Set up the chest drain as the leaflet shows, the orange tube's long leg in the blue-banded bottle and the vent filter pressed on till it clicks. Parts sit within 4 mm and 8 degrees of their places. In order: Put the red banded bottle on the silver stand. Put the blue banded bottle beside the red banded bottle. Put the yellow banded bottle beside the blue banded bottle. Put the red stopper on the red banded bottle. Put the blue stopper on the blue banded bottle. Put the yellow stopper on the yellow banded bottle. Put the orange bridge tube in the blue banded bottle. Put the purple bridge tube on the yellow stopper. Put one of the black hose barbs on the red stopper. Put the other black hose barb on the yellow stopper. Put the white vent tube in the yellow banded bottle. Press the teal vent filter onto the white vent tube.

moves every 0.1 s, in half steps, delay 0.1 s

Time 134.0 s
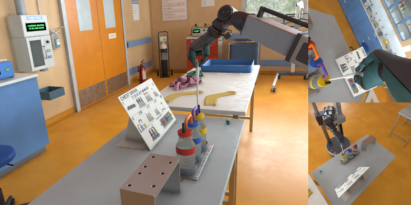C518 R546551538499596526400499501006t516540622i522561622m504560623r492532579l482532570e588511510

R500538502
R500524502
hold
hold
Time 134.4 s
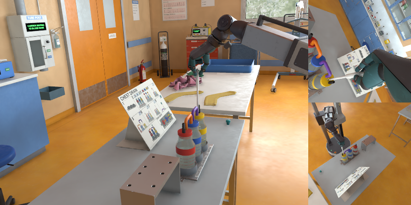C518 R546559538499596526400499501006t516540622i522561622m504560623r492532579l482532570e589518510

hold
R498500500
R498504500
R498510500
R500514500
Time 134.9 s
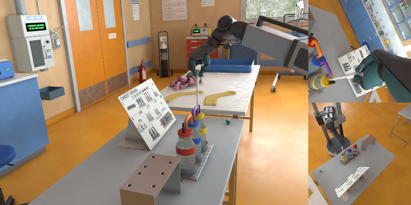C518 R545560538499596526400499501006t516540622i522561622m504560623r492532579l482532570e588518510

R500510500
R500504502
hold
hold
R500520502
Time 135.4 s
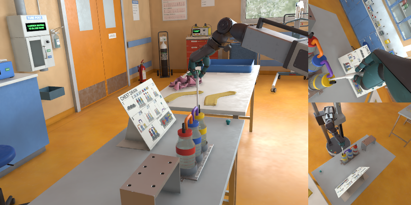C518 R545561538499596526400499501006t516540622i522561622m504560623r492532579l482532570e589520510

R500544502
R500558500
R500564500
R500566500
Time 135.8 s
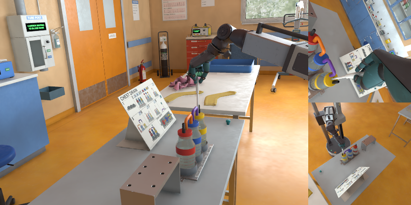C518 R545569538499596526400499501006t516540622i522561622m504560623r492532579l482532570e589526509

R500568502
R500566502
R500564502
R500558500
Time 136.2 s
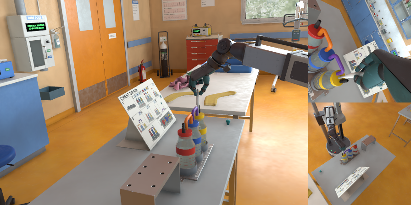C518 R546583538499596526400499501006t516540622i522561622m504560623r492532579l482532570e589538509

R500548500
R500526500
hold
R500500502
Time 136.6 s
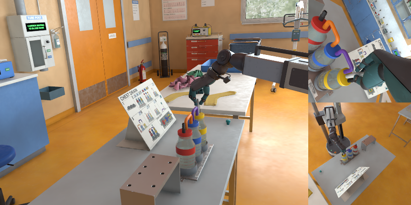C518 R546593538499596526400499501006t516540622i522561622m504560623r492532579l482532570e589547509

hold
Rt498500500i500498500m500497499
Rt499500500i500499500m500499500
Rt500500499i500501500m500501500
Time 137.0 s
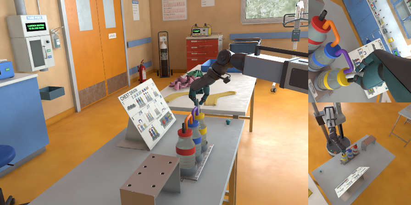C518 R546593538499596526400499501006t516539622i522561622m504560623r492532579l482532570e589547509

Rt500500499
Ri500502500m500501500
Rt500499500i500502500m500501500
Rt500497500i500503500m500503500
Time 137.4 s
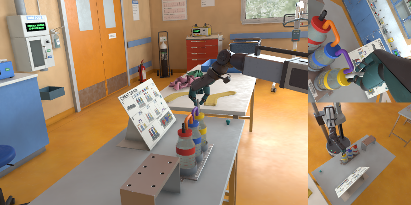C518 R546593538499596526400499501009t515538622i522563623m504562623r492532579l482532570e589547509

Rt500491500i500507500m500507499
Rt500487500i501511500m501509499
Rt500486500i501513500m502511500
Rt500488500i501512500m502510500
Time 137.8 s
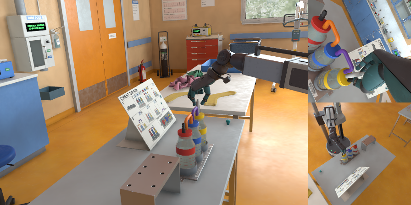C518 R546593538499596526400499501024t515530622i522570623m504568622r492532579l482532570e589547509

Ri501507500m501506500
Ri501502500
Ri500499500
R500496500i500498500
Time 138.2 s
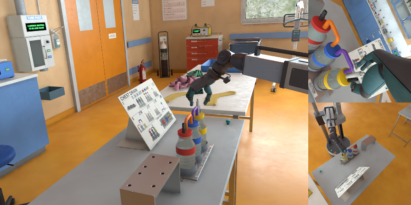C518 R546593538499596526400499501045t515519622i524581623m506577623r492532579l482532570e589547509

R500478500i500497500
R500460502i500497500
R499456506
R500466514
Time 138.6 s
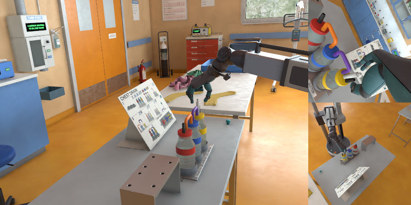C518 R546588538499596526400499501045t515518622i524578623m506577623r492532579l482532570e589543509

R505480537500502500500
R513496563500504502500
R526514583500506500500
R541530589502506500500
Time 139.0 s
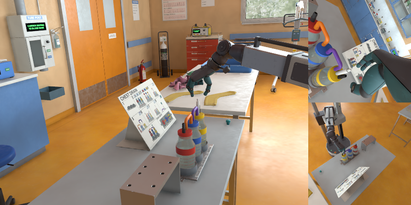C518 R547584545499596526400498502044t515518622i524577623m506578623r492532579l482532570e590539515

R550544584502504500500
R557552577502504498500
R560558574502504498500
R560560570502504498500
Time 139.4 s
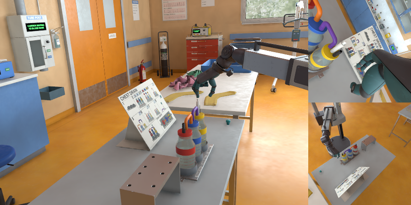C518 R557592563500596527400498505044t515518622i524577623m506578623r492532579l482532570e597546530

R560562570502504498500
R561564568502504498500
R561562568504504499500
R559564565
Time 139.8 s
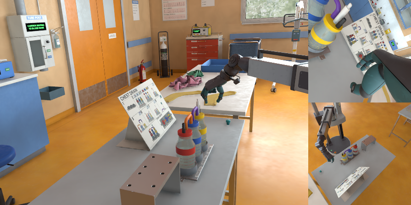C518 R570605577501596528400499508044t515518622i524577623m506578623r492532579l482532570e607557542

R557564565502504498500
R557564567502504498500
R557566567502504498500
R557566567502504498500
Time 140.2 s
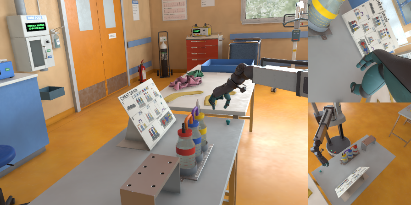C518 R582619592502596529401499510044t515518622i524577623m506578623r492532579l482532570e617569554

R555566565502504498500
R550564558502504498500
R540554546
R528540530502502498500
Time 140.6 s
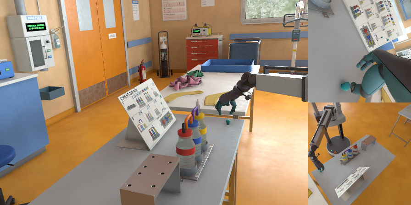C518 R594633605504595530401500513044t515518622i524577623m506578623r492532579l482532570e626581566

R512520514
hold
hold
hold
hold
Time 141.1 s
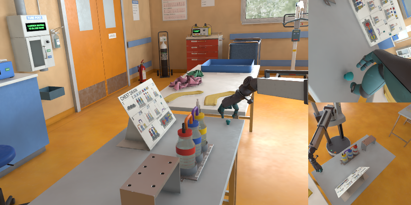C518 R598638609504595531401500514044t515518622i524577623m506578623r492532579l482532570e629585569

hold
R498500500
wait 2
R498514500t500502500i500497500m500497500
R500528500i500498500m500499500r500499499
R500534500t500507499i500496500m500497500r500499496l501499498
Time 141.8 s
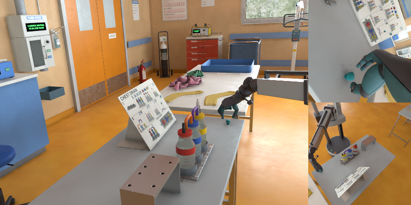C518 R598640609505595531401500514042t515519622i524576623m506576623r492532579l482532570e629586569

R500530500t500501500i500499500m500499500r500500499l500500501
R498518500t500502500m500498500l500500501
Rt500498500m501500500
Rt500499500
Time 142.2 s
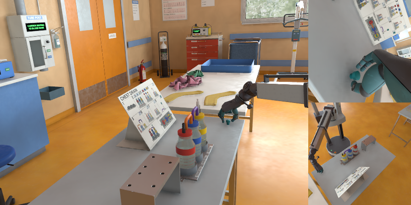C518 R598645609504595531401500514038t515521621i524574623m506574623r492532578l482532570e629592569

hold
Rt500501500m500499500
Rt500504500i500497500m499496500
hold
Ri500497500m500496500
Rt500503500i500497500m500496500
Ri500497500m500496500
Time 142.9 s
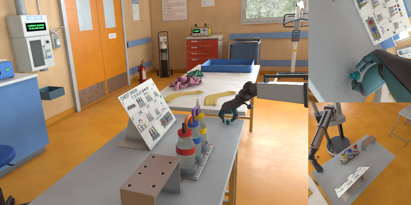C518 R598645609504595531401500514031t515525621i524571623m506570622r492532578l482532570e629592569

Rt500503500i500497500m500496500
Rt499503500i500497500m500496500
Ri500497500m500496500
Rt500503500i500497500m500496500
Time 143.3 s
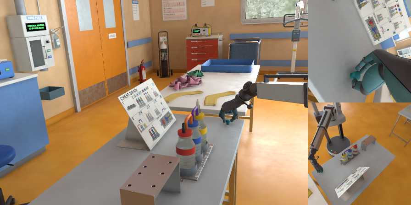C518 R598645609504595531401500514024t515528621i524568623m506565623r492532578l482532570e629592569

Rt500499500i500497500m500501500
Ri500497500m500501500
Ri500497500
Ri500496499
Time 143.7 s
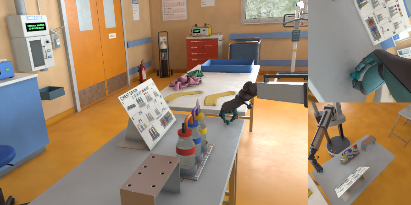C518 R598645609504595531401500514022t515527622i524564623m506565623r492532578l482532570e629592569

Ri500499500
Rt501506499i500499500m500497499r500499499l501500500
Rt501509498i499498500m500496499r500499496l501500497
Rt501506499m500497499l502499496
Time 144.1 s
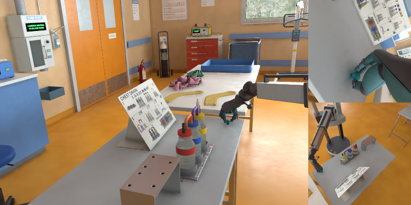C518 R598645609504595531401500514021t515527622i524563623m506564623r492532578l482532570e629592569

Rt500506499i499496499m500497499r500499496
Rt500507498i500495499m500496499r500499496l501499496
Rt501509498r500499496l501499496
Rr500499496l501499496
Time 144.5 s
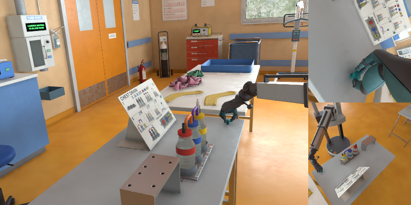C518 R598645609504595531401500514019t515529622i523563623m506563622r492530574l483531566e629592569

Ri499494499m500495499r500499496l501500496
R498498500r500499496
R497480495m500495498r500499496l501500498
R490456488500498500500i499495499r500499496l501500498
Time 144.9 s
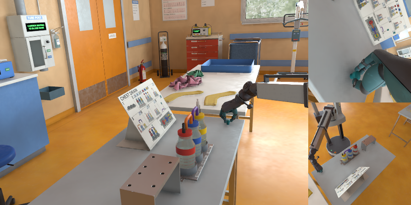C518 R598645609504595531401500514018t515529622i524562623m506563623r492529569l483530560e629591569

R476436470500496500500
R461426452500494500500
R452426440500494502500t501510497i499496499m499497499r499500497l500501499
R451428436498492502500t501511497i499495499m499496499
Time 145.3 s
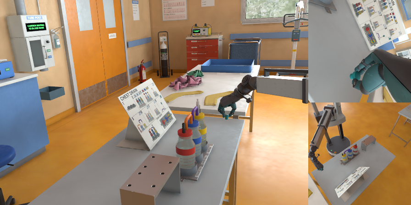C518 R593633603504595532401500511018t515528622i524562623m507562623r492528566l484530558e625581564

R449428434498492500500t501513496m500495498
R447430433500492500500t501514496i499494499m500494498r500501498
R445430435500492502500
R447430433498492502500
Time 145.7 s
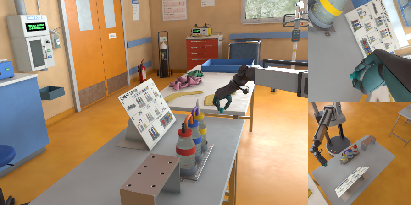C518 R582618589502595532400500506018t515529622i524562623m506562623r492528564l483531557e618568552

R449432436498494500500
R445432433498492500500
R445434433500492502500
R447434433500492502500
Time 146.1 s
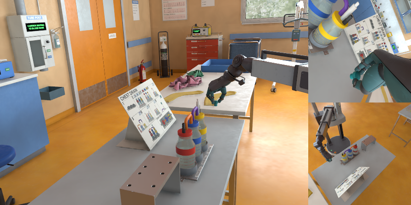C518 R571603575500595531400500501018t515529622i524562623m506562623r492529564l483531556e609555540

R447434433498492502500
R445436433498492500500
R444440429498494500500
R444446427500492502500
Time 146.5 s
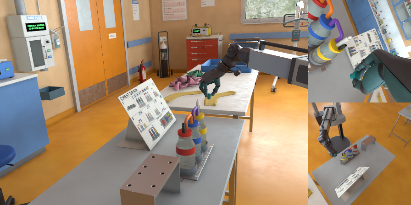C518 R560589560498595531400499495018t515529622i524562623m506562623r492529564l483531556e601543528

R445458423500492502500
R445472421498492502500
R455488437498494500500
R468498455
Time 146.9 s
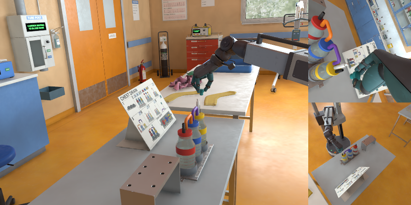C518 R548579544495595530401499490018t515529622i524562623m506562623r492529564l483531556e592535515

R483502477
hold
R500500502500498502500
hold
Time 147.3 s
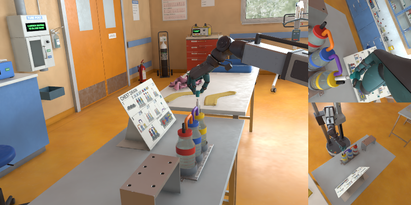C518 R544579538495595530401499489018t515529622i524562623m506562623r492529564l483531556e589535510

hold
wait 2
R500502502
hold
hold
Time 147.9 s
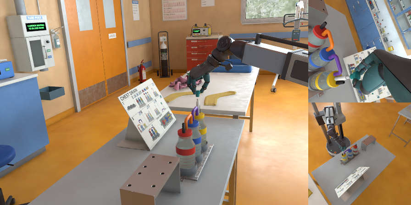C518 R544579538494595530401498488018t515529622i524562623m506562623r492529564l483531556e589535511

hold
R502504502
R502508502t503514495m500494497
R500514502
R500516502
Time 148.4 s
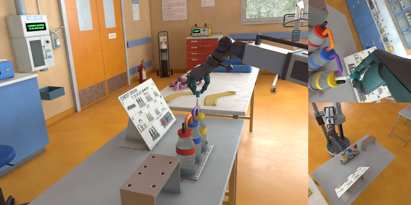C518 R544580538494595530401498488018t515529622i524562623m506562623r492529564l483531556e589536511

R500510502
hold
R500500500498500498500
hold
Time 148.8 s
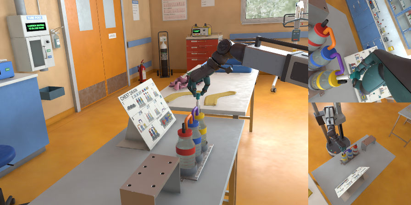C518 R544582538494595530401498488018t516529622i524562623m506562622r492529564l483531556e589538511

R498500502500500500500
hold
Rt501514496
Rt501517494i499492498m499493497
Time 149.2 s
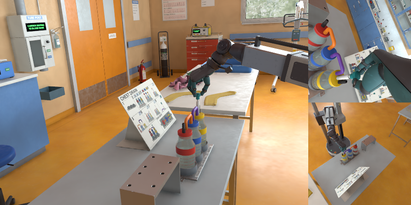C518 R544582538495595530401499488018t516529622i524562623m506562622r492529564l483531556e589538511

R500508502496500499500t502527489i498487496m499488495l501500502
R500514502494500499500t504531486i497484495m499485493
R500516502t503523491i498488497m500489496l501500501
R500516502t503521492
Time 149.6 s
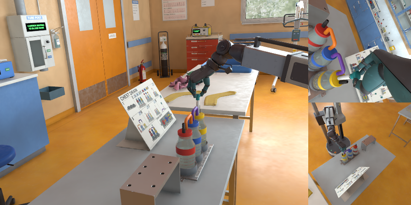C518 R544584538495596528401499488016t515530621i524562623m505562622r492529564l483531557e589539512

R500516502
R500520502t503525489i498487496m500488494
Rt504528488i497485496m500487494
R497516504498500498500t505530486i497484495m499485493
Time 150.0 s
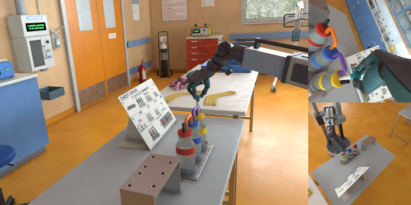C518 R544585538495596528401498488016t514530621i524562623m506562622r492529564l483531557e589540512

hold
R500514502
R500508502
R499500504
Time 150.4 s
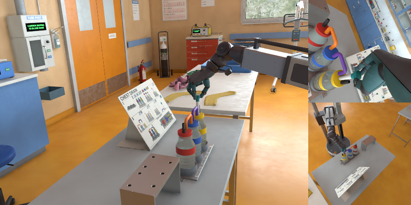C518 R544585538495596527401499488016t513531621i524562623m504562622r492529564l483531557e589540512

R499494504
R500488502
Rt503522491i497487496m501489495l501500500
Rt502520492i498488497m501490496
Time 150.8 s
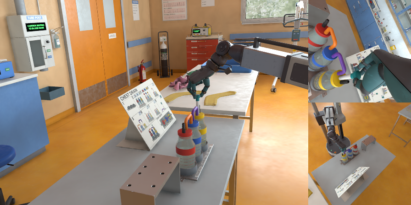C518 R544584538496596527401499488016t515531621i524562623m504562622r492529564l483531557e589539512

hold
hold
hold
hold
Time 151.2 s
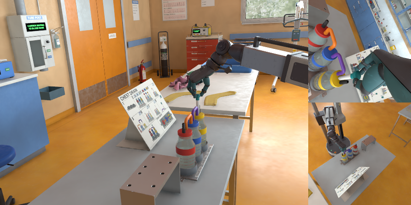C518 R544583538496596527401499488016t514530621i524562623m506562623r492529564l483531556e589538512

hold
R500504502
R500508502
R500508500
hold
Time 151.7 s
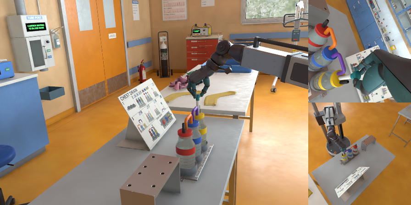C518 R544584538496596527401499488016t514530621i524562623m506562623r492529564l483531556e589539512

hold
hold
R500500502t501511497i499494499m500495498r500500499
Rt501500500i500501500m500499500r500499500l501500500
Rt500499500m500501500r499500500l499500500
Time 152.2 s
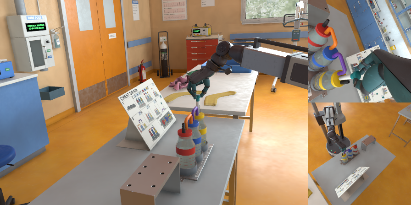C518 R544585538496596527401499488017t514530621i525562623m506562623r492529564l483531556e589540512

Ri500501500m500501500r500501500l499500500
Rt500500499i500501500m500501499r500501500l501500500
Ri500501500m500501499l501500500
Rt500496500i500506500m500505500l501500501
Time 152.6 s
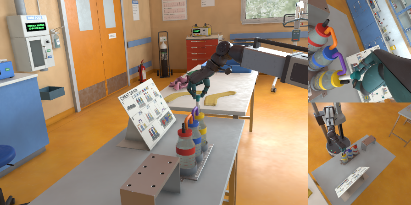C518 R544585538496596527401499488021t514528622i525563623m506564623r492529564l482531556e589539512

Rt500492500i499511499m500509500r500499505l500500506
Rt501490501i499512500m500511501r499499506l500499507
Rr499499506l500501509
Rt501497500r499502507l500501505
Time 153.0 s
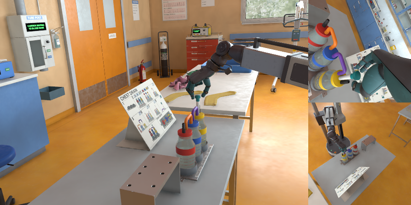C518 R544585538496596527401499488037t514521621i524573623m506573623r492529569l483530561e589539512

Rm501502500l500501503
Rr500502504l500501502
Rr500501503l500502505
Rr500501502
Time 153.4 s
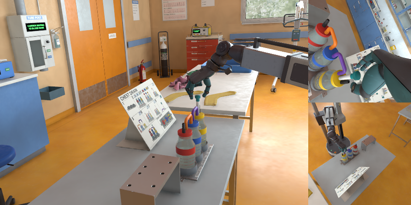C518 R544585538496596527401499488044t515518621i524577623m506577623r491530576l482531566e589539512

hold
hold
R500478502t500497501i500503500m500503500l500500501
R500456502t500493501i500507500m500507500
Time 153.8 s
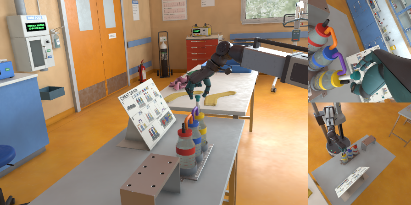C518 R544584538496596527401499488044t515518621i524577623m507577623r491532579l482533570e589539512

R500436500t500490501i500510500m500510500
R500428498t500489500i500511500m500511500
R507426491t500489500i500510499m500511500
R517428484t500489500i500510498m500511500
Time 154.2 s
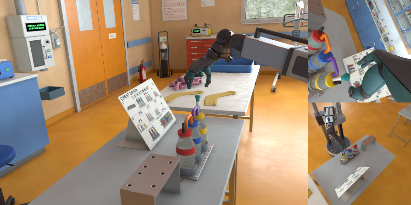C518 R545570538496596527401499488067t515507622i524589623m507589623r491532579l482532570e589529512

R526436476t500489500i500510498m500511500
R533442467t500489499i500510497m500511499
R541452458m500507500
R545460454
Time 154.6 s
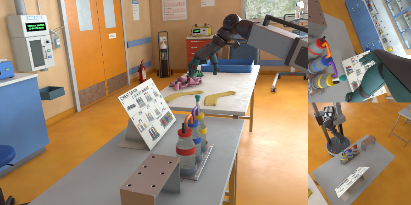C518 R551557532496596527401499488093t515493622i524601620m507603623r491532579l482532570e593518507

R548464452t500498500
R545466456
R538470463
R528478472
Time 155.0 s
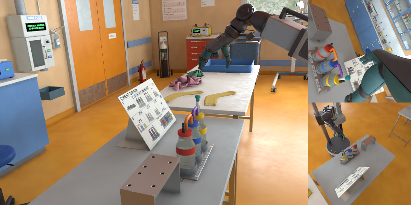C518 R561549522495596527401499488093t515490622i524603619m507605623r491532579l482532570e603511498

R516488486
hold
hold
hold
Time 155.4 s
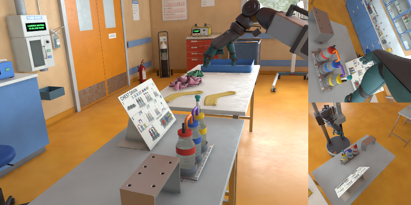C518 R564547519496596527401499488093t515490622i524603619m507605623r491532579l482532570e606509494

hold
hold
hold
hold
